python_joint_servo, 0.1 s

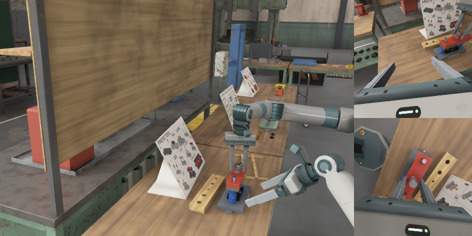R joints 93 7 -81 76 -90 100 -31, 654 38 159, 0 0 -100, 99 17 0, 44. L joints 29 63 2 129 -107 82 18, 583 381 233, 72 -30 -63, -39 -92 0, 128. Torso joints 639. Base. Camera 665 1400 798, 19 -94 -29, -98 -20 2
right.servo_j([1.623, 0.126, -1.411, 1.320, -1.566, 1.741, -0.543])
right.gripper.move(0.044)
left.servo_j([0.504, 1.097, 0.033, 2.260, -1.876, 1.427, 0.317])
left.gripper.move(0.128)
torso.move(0.639)
base.move(0.000, 0.000, 0.000)

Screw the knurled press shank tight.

right.servo_j([1.623, 0.126, -1.411, 1.319, -1.565, 1.741, -1.136])
